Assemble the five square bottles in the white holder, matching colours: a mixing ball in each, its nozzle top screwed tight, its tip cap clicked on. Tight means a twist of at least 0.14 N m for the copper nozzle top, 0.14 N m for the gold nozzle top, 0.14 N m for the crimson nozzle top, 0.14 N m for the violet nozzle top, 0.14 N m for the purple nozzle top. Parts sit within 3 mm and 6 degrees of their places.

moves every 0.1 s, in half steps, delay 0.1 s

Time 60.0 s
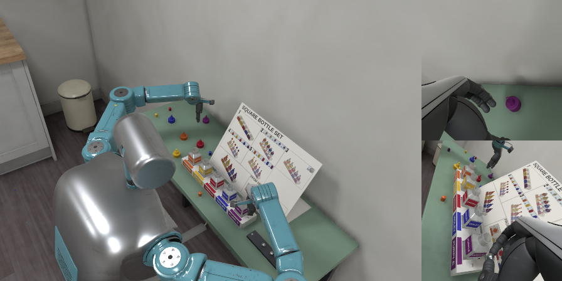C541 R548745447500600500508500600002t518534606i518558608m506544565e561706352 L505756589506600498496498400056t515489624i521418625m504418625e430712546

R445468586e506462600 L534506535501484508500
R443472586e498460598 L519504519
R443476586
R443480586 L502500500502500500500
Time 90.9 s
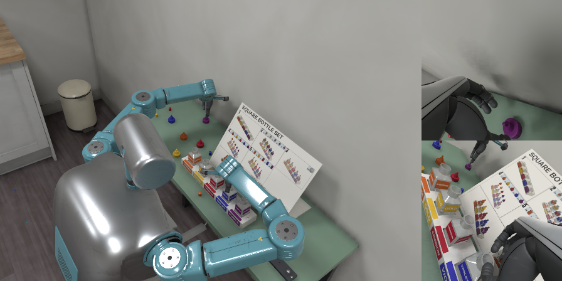C541 R535749472500600500542500591012t517528606i518566608m507544570e562701385 L513758597500600499509499400047t515484624i523422625m506422625e448712541

R503472495
R513464480m500500501
R524468462
R539482439e504498424
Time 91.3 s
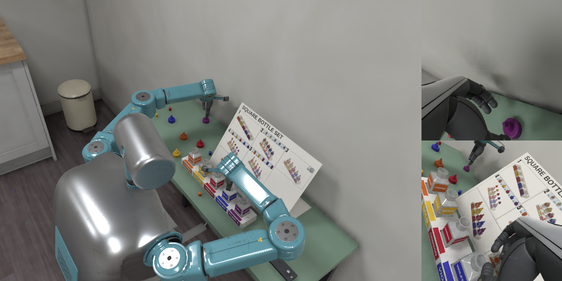C541 R536744470500600500542500591011t517528606i518566608m506544573e562699383 L513758597500600499509499400047t515484624i523422625m506422625e448712541

R550498421e502510402
R554512412e497522393
R556520410
R556526412
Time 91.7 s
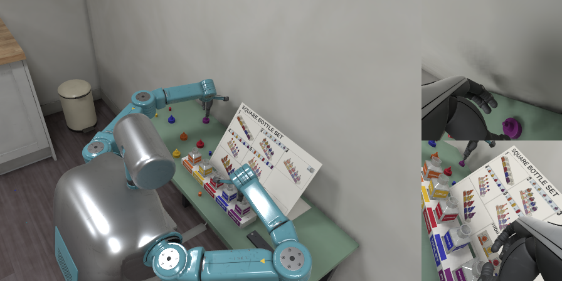C541 R546743454500600500542500591011t517528606i518566608m506544574e562701363 L513758597500600499509499400047t515484624i523422625m506422625e448712541

R554530412
R554532412
R554532412
R555532414
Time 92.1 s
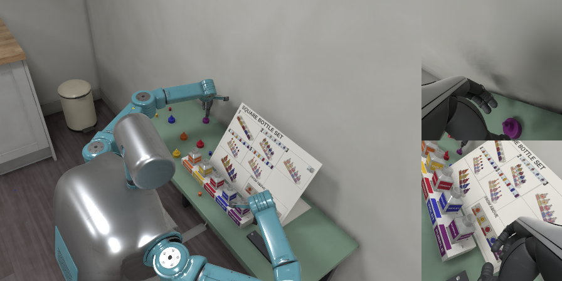C541 R558749435500600501542500591011t517528606i518566608m506544574e557709340 L513758597500600499509499400047t515484624i523422625m506422625e448712541

R555534414
R555536414
R555536414
R552532421
